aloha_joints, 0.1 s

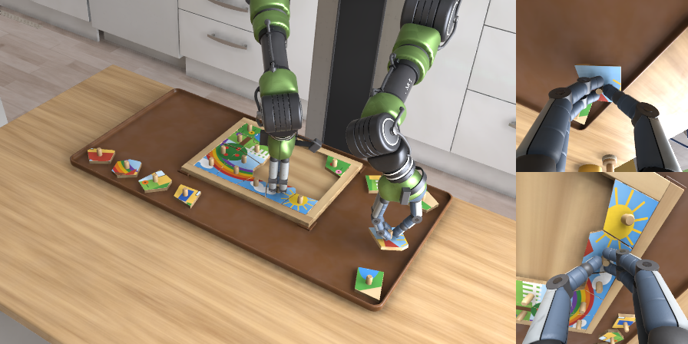R joints -38 21 45 8 -103 12, 394 47 39, 3 2 -100, 90 43 4, 0, tips 0 -8 145, 12 9 147, -12 9 147. L joints 7 2 76 -36 -96 -64, 425 327 69, 0 0 -100, -51 86 0, 0, tips 0 10 146, 12 -6 147, -12 -10 147. Torso joints 779. Base. Camera 1420 594 963, -68 -40 -61, -53 85 4
[0.118, 0.042, 1.330, -0.629, -1.672, -1.121, 0.00, 0.000, 0.010, 0.146, 0.012, -0.006, 0.147, -0.012, -0.010, 0.147, -0.669, 0.375, 0.786, 0.147, -1.806, 0.207, 0.00, 0.000, -0.008, 0.145, 0.012, 0.009, 0.147, -0.012, 0.009, 0.147, 0.779, 0.000, 0.000, 0.000]

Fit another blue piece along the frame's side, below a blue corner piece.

[0.118, 0.038, 1.352, -0.631, -1.689, -1.134, 0.00, 0.000, 0.007, 0.145, 0.012, -0.004, 0.146, -0.012, -0.007, 0.146, -0.670, 0.377, 0.781, 0.147, -1.803, 0.207, 0.00, 0.000, -0.004, 0.144, 0.012, 0.007, 0.146, -0.012, 0.006, 0.146, 0.779, 0.000, 0.000, 0.000]
